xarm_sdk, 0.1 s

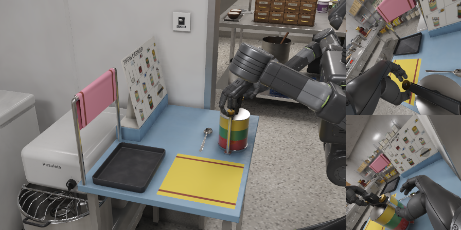R 363 -198 988, 13 97 -21, 99 -13 0, 40, tips 15 20 124, 24 75 125, 6 74 125, -10 41 66, -21 39 59. L 393 32 1017, 0 0 -100, -76 -65 0, 29, tips 15 -24 124, 24 -68 125, 6 -69 125, -10 -41 66, -21 -39 59. Base. Camera 234 1314 1642, 26 -85 -45, -96 -29 0
right.set_servo_cartesian([363.4, -197.8, 987.9, -179.8, -78.0, 82.3])
right.set_gripper_position(352)
right.move_thumb(14.6, 19.7, 124.3)
right.move_index(24.1, 74.7, 125.4)
right.move_middle(6.4, 74.3, 125.1)
right.move_ring(-9.9, 40.6, 65.9)
right.move_little(-21.2, 39.3, 59.3)
left.set_servo_cartesian([392.8, 32.4, 1017.1, -179.9, 0.1, -49.8])
left.set_gripper_position(260)
left.move_thumb(14.9, -24.3, 123.9)
left.move_index(24.1, -68.5, 125.1)
left.move_middle(6.5, -68.8, 125.3)
left.move_ring(-9.9, -40.6, 65.6)
left.move_little(-21.1, -38.7, 59.3)
base.move(0.0, 0.0, 0.0)

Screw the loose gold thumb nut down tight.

right.set_servo_cartesian([363.4, -198.0, 988.0, -179.7, -78.0, 82.2])
right.set_gripper_position(355)
right.move_thumb(14.9, 20.0, 124.3)
right.move_index(24.0, 74.8, 125.4)
right.move_middle(6.4, 74.0, 125.1)
right.move_ring(-10.0, 40.6, 65.5)
right.move_little(-20.9, 39.4, 59.4)
left.set_servo_cartesian([392.9, 32.0, 1017.1, -179.9, 0.2, -49.9])
left.set_gripper_position(187)
left.move_thumb(14.8, -27.7, 123.9)
left.move_index(24.1, -65.0, 125.1)
left.move_middle(6.5, -64.4, 125.3)
left.move_ring(-9.9, -40.6, 65.4)
left.move_little(-20.8, -38.7, 59.3)
